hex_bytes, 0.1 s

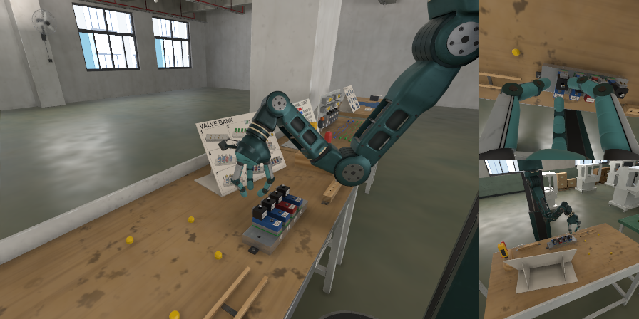R 37 341 606, 0 100 0, 82 0 57, 34, tips 0 -25 153, 22 13 153, -22 13 153. Base. Camera 493, 0 38 93, 100 -1 0

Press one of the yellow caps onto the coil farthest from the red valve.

7D06E88587FD7FF76DC5F800800800800800800800800800800800800
